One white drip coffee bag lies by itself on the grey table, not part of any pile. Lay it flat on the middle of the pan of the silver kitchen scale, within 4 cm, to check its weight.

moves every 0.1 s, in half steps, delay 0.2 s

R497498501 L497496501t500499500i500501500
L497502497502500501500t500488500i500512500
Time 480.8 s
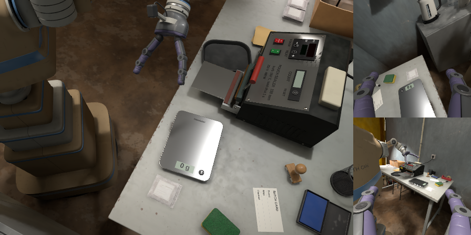C563 R351623302596507528529495404126t500426646i500574647e247647313 L493624343472550418424541550126t500575646i500426647e476611438

L499512487503500503500
L501522477505500504500t500489500i500511500
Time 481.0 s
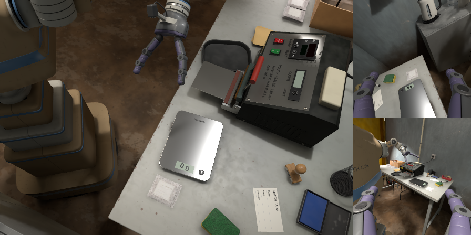C563 R351623302596507528529495404126t500426646i500574647e247647313 L493625343472550418424541551126t500572646i500429647e476611438

L500530468507498505500t500493500i500511500
L500536461508498507500t500494500i500511500
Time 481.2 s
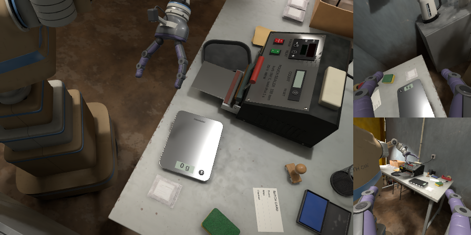C563 R351623302596507528529495404126t500426646i500574647e247647313 L493627340471551419423538551108t500563646i500438647e478612436

L499538459510498508500t500495500i500511500
L499540454512496509500t500494500i500511500
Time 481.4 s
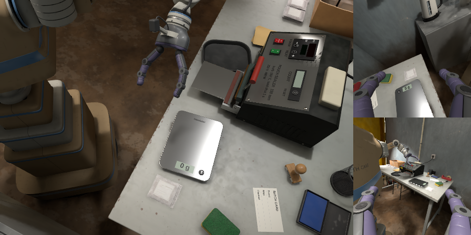C563 R351623302596507528529495404126t500426646i500574647e247647313 L494632336470553420422534552098t500559647i500444647e481612433

L499542452513496510500t500493500i500511500
L499540452513496510500t500493500i500511500
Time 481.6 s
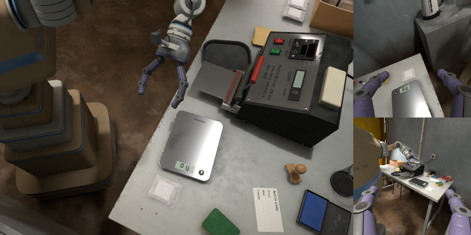C563 R351623302596507528529495404126t500426646i500574647e247647313 L494637331469555423420529553089t500556646i500450647e484612430

L497540452513494510500t500492500i500511500
L497540452512494507500t500492500i500512500
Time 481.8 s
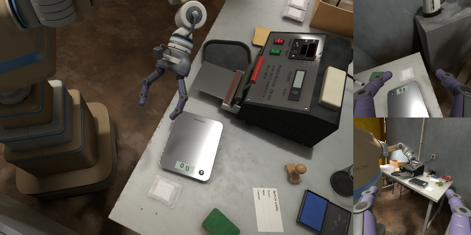C563 R351623302596507528529495404126t500426646i500574647e247647313 L494643324467559426418522553075t500550646i500458647e488611425

L496540451514494508500t500492500i500512500
L495538453514492508500t500492500i500505500
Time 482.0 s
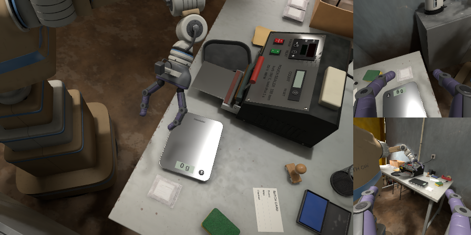C563 R351623302596507528529495404126t500426646i500574647e247647313 L494647320467561428417518553067t500546646i500463647e491610420

L495540453514492508500t500492500i500506500
L495542453514494508500t500489500
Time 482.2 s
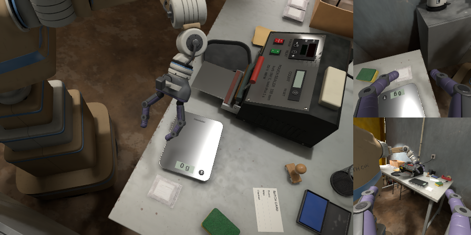C563 R351623302596507528529495404126t500426646i500574647e247647313 L494652314467564430415512551056t500542646i500469647e494610414

L495544457514494508500t500499499i500503499
L494546461513492505500t500492498i500514496
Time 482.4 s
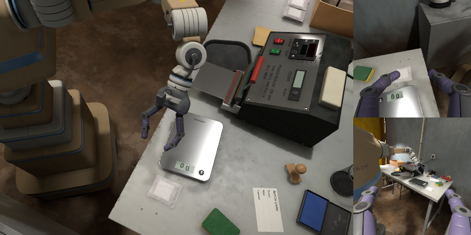C563 R351623302596507528529495404126t500426646i500574647e247647313 L493658308466567434413504550046t500534647i500471647e496609408

L493548463511492504500t500495500i500501500
L495548464511494504500t500491499i500510498
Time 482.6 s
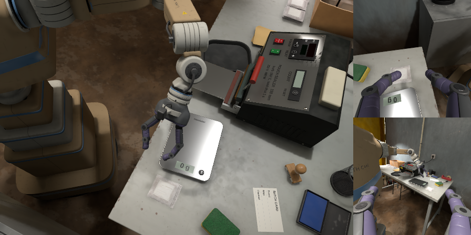C563 R351623302596507528529495404126t500426646i500574647e247647313 L493664303466570437412500547039t500533645i500477645e498608402

L493552467511494504500t500498501i500494502
L495554470510494502500i500495501
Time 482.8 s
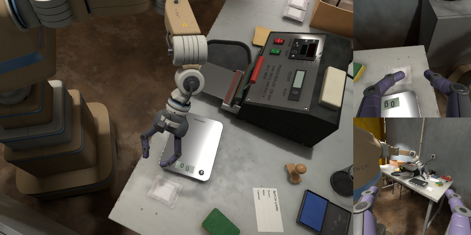C563 R351623302596507528529495404126t500426646i500574647e247647313 L492668300466571439411497546035t500529646i500477646e499608396

L495552474508496501500
L494548478508496501500
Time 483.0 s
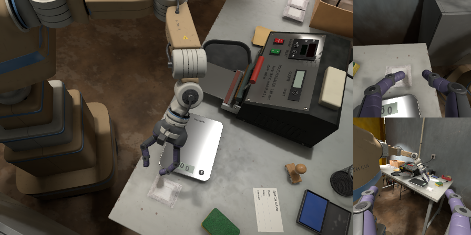C563 R351623302596507528529495404126t500426646i500574647e247647313 L492675297466573441410494544036t500528646i500475646e500608391

L494542483506496502500
L496532488504496501500
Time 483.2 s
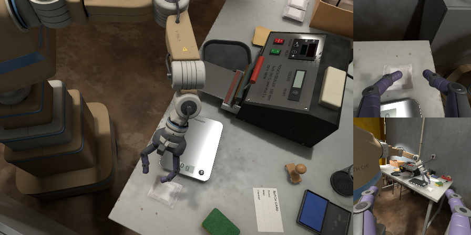C563 R351623302596507528529495404126t500426646i500574647e247647313 L491681294466575443410491543039t500529646i500473647e500609386

L497524492
L497512497503498499500
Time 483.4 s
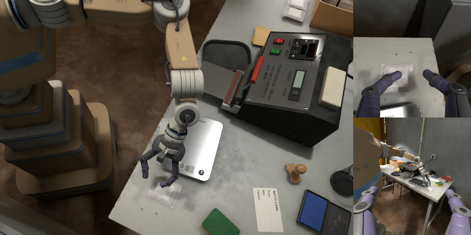C563 R351623302596507528529495404126t500426646i500574647e247647313 L491685292466576444409490541040t500529646i500472647e500610383

hold
L497498501
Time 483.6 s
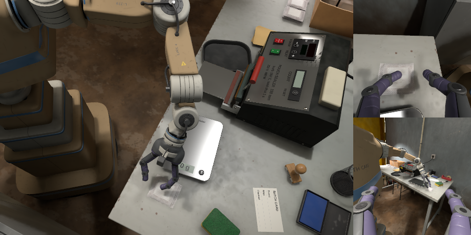C563 R351623302596507528529495404126t500426646i500574647e247647313 L491687292466576445409490541040t500529646i500472647e500611381

hold
hold
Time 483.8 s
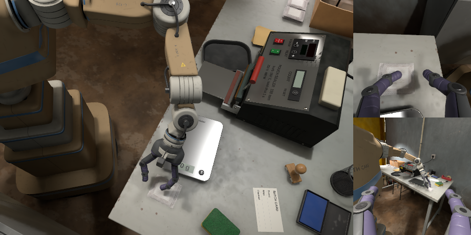C563 R351623302596507528529495404126t500426646i500574647e247647313 L491687292467576445409490540040t500529646i500472647e500611381

hold
L499494502
L497492503
L497492503
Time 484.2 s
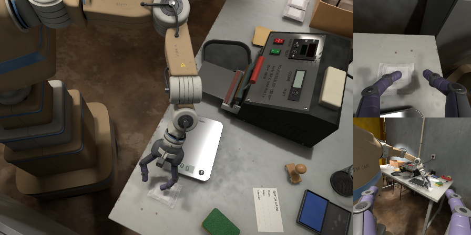C563 R351623302596507528529495404126t500426646i500574647e247647313 L491687292467576445409490540040t500529646i500472647e500611381

hold
hold
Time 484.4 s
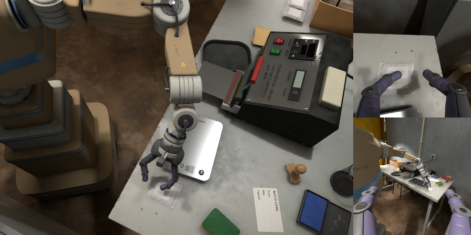C563 R351623302596507528529495404126t500426646i500574647e247647313 L491687292467576445409490540040t500529646i500472647e500610382

hold
L497498501
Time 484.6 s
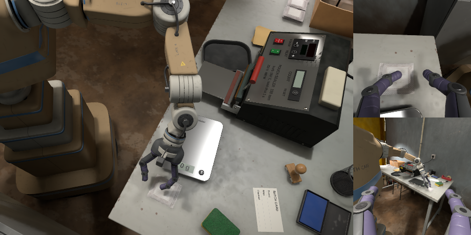C563 R351623302596507528529495404126t500426646i500574647e247647313 L491687292467576445409490540040t500529646i500472647e500610382

L497504501
L497508501
L497508501
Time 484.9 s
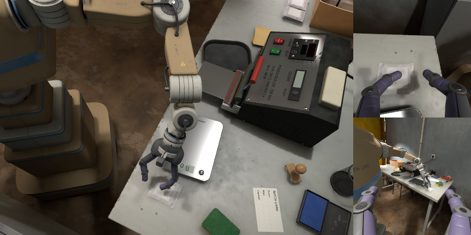C563 R351623302596507528529495404126t500426646i500574647e247647313 L491687292467576445409490540040t500529646i500472647e500611381

L499508504
L499506502
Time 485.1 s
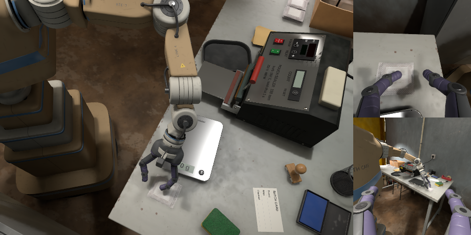C563 R351623302596507528529495404126t500426646i500574647e247647313 L491689292467576445409490540040t500529646i500472647e500611381

L497506501
L497506501
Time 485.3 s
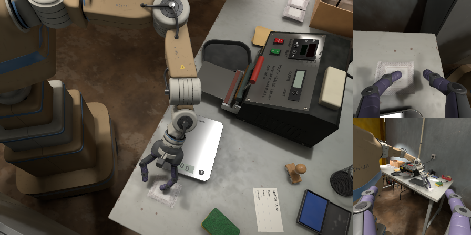C563 R351623302596507528529495404126t500426646i500574647e247647313 L491690292467576445409490540040t500529646i500472647e500611381

L497504501
L497504501
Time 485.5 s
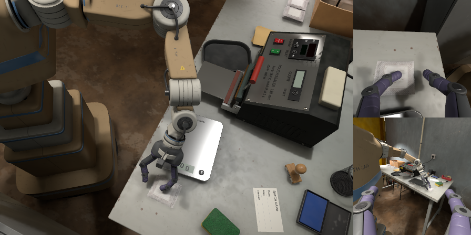C563 R351623302596507528529495404126t500426646i500574647e247647313 L491691292467576445409490540040t500529646i500472647e500612380

L497506501
L497506501
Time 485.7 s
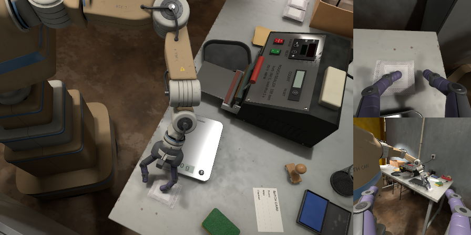C563 R351623302596507528529495404126t500426646i500574647e247647313 L491692292467576445409490540040t500529646i500472647e500612380

L499506502
L499504502
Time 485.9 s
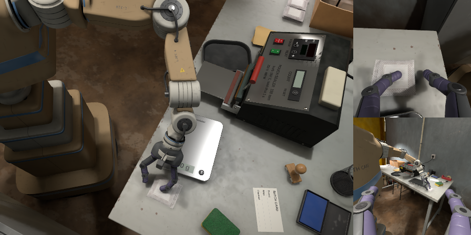C563 R351623302596507528529495404126t500426646i500574647e247647313 L491693292467576445409490540040t500529646i500472647e500612380

L497504501
L494504504
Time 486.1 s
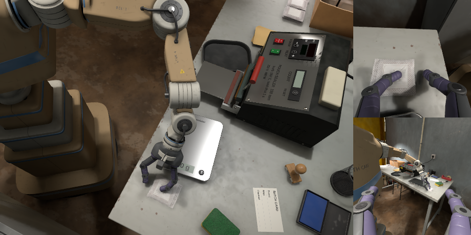C563 R351623302596507528529495404126t500426646i500574647e247647313 L491694292467576445409490541040t500529646i500472647e500612379

L499498502
hold
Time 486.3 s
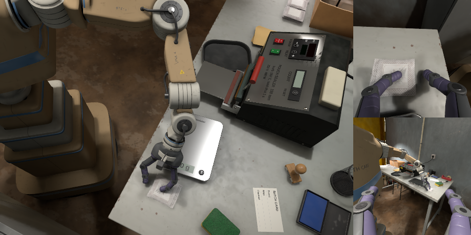C563 R351623302596507528529495404126t500426646i500574647e247647313 L491694292467576444409490540040t500529646i500472646e500613379

hold
hold
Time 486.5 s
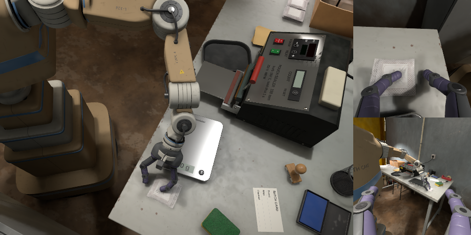C563 R351623302596507528529495404126t500426646i500574647e247647313 L491694292467576444409490540039t500529646i500473646e500613379

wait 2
L484500509i500498501
L466500517
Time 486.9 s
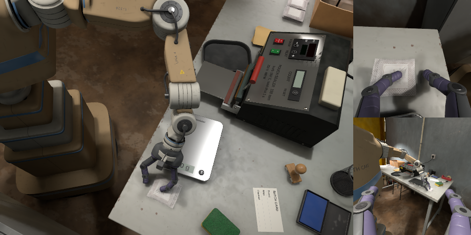C563 R351623302596507528529495404126t500426646i500574647e247647313 L491694292467576444409490540039t500529646i500473646e500613379

L449502525
L442502529
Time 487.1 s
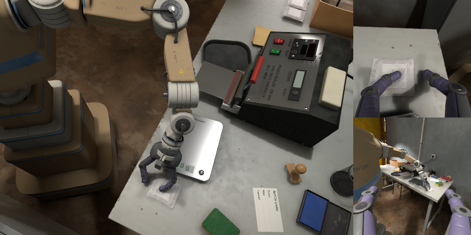C563 R351623302596507528529495404126t500426646i500574647e247647313 L487694294467576444409491540043t500529646i500469647e500612381

L436502531i500503500
L437502529i500504500
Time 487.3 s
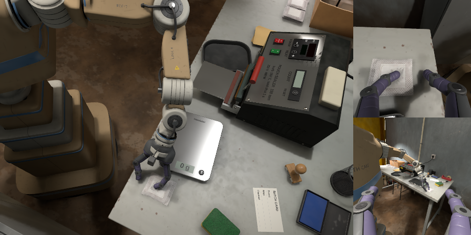C563 R351623302596507528529495404126t500426646i500574647e247647313 L481694296468576444409491540044t500529646i500468647e500612384

L443502525i500505500
L455502521
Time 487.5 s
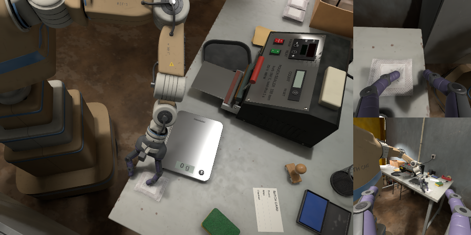C563 R351623302596507528529495404126t500426646i500574647e247647313 L476694299468576444409491540043t500529646i500469647e500612387

L466502517i500505500
L476502512i500505499
